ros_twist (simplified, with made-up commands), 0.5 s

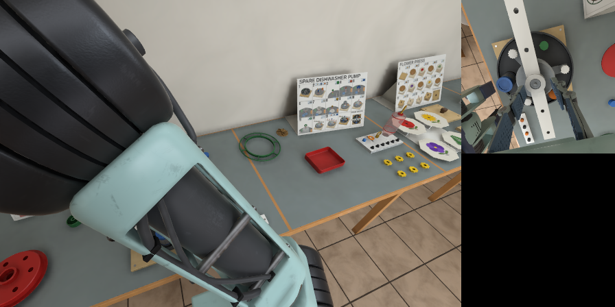R 406 226 194, 2 0 -100, 100 6 2, 55. Base. Camera -4 110 727, 67 -22 -71, -31 -95 0

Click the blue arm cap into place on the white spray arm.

twist: {linear: {x: 0.137, y: -0.099, z: 0.011}, angular: {x: 0.01, y: 0.01, z: 0.71}}
gripper: {position: 0.055}
cmd_vel: {linear: {x: 0.000, y: 0.000}, angular: {z: 0.000}}
